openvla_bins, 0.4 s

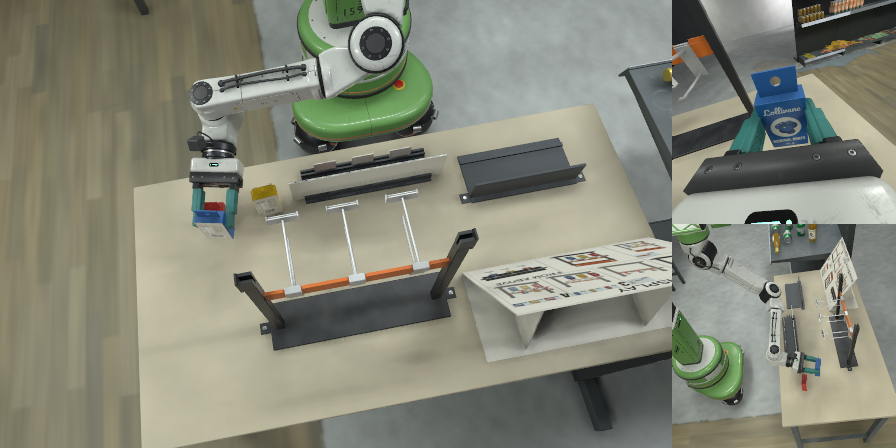R -240 -5 1000, -4 99 -15, -100 -3 6, 54. Base. Camera 1842, -5 -38 -92

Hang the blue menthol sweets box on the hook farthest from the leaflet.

203 123 137 127 117 99 120 128 128 128
